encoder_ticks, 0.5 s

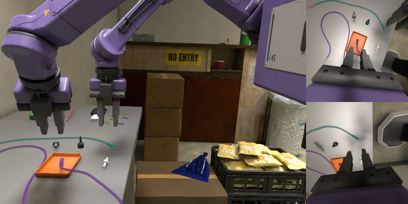R joints 126 2 22 86 -13 -53 -46, 546 -119 92, 0 0 -100, -100 -3 0, 30. L joints 117 -11 4 61 55 -58 104, 643 33 125, 9 -49 -87, -98 -19 0, 24. Torso joints 734. Camera 420 551 309, 0 -97 -23, -100 -1 3
3479,2065,2299,3027,1906,1447,1524,30,3377,1924,2093,2742,2668,1383,3231,24,734

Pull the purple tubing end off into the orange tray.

done
